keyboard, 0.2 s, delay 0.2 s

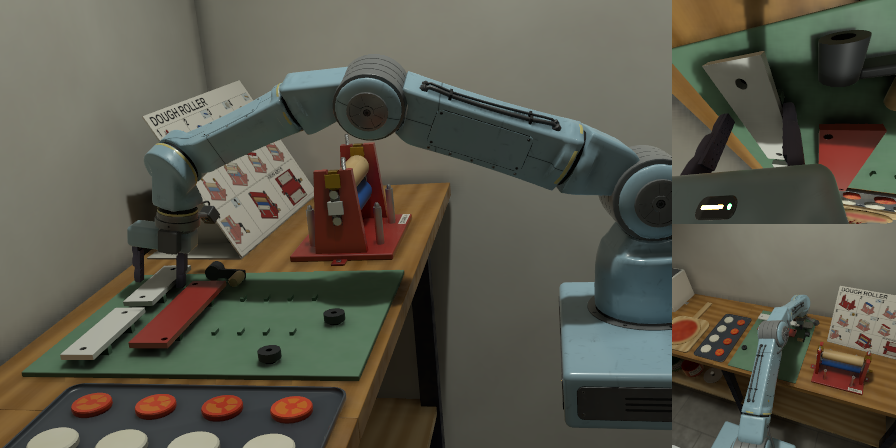R -303 443 1269, -16 99 4, 96 17 -21, 60. Base. Camera 469, -3 29 96, 99 11 0

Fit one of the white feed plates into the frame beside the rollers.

> x21
